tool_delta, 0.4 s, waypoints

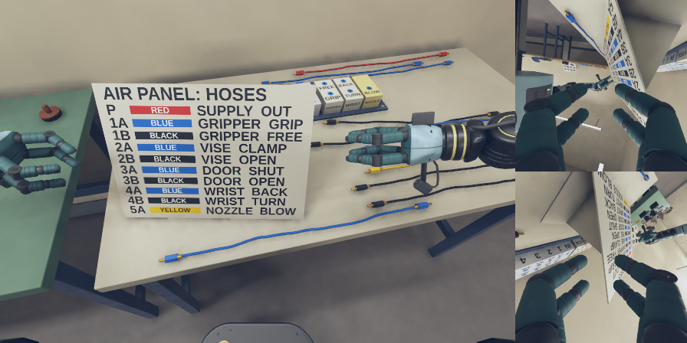R 188 367 323, -90 35 26, -43 -55 -72, 32, tips 19 -24 131, 19 24 131, -19 24 131, -19 -24 131. L -359 373 280, 96 27 -5, 1 15 99, 32, tips 19 24 131, 19 -24 131, -19 -24 131, -19 24 131. Base. Head 0 54. Camera 555, 0 81 58, 100 0 0

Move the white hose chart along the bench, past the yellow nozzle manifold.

R498490526482486489501t500500500i500500500m500500500r500500500 L513517480486479467501t500500500i500500501m500500501r500500500 B500500500
